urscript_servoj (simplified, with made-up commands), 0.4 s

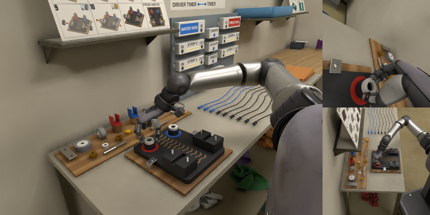R joints 122 82 58 122 -98 -51 19, 464 -223 54, 2 1 -100, 92 40 2, 26, tips 13 18 105, 21 56 106, 5 56 105, -8 37 47. Torso joints 701. Base. Camera 173 305 426, 38 -83 -40, -92 -40 -5
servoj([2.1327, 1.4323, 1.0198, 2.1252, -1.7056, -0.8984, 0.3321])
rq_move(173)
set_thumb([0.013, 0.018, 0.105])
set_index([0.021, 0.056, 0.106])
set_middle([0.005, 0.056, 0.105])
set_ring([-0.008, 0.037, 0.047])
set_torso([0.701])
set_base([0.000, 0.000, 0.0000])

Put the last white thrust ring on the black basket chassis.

servoj([2.1303, 1.4314, 1.0179, 2.1244, -1.7083, -0.8951, 0.3332])
rq_move(147)
set_thumb([0.013, 0.013, 0.105])
set_index([0.021, 0.061, 0.106])
set_middle([0.006, 0.061, 0.105])
set_ring([-0.008, 0.036, 0.047])
set_base([0.000, 0.000, 0.0002])
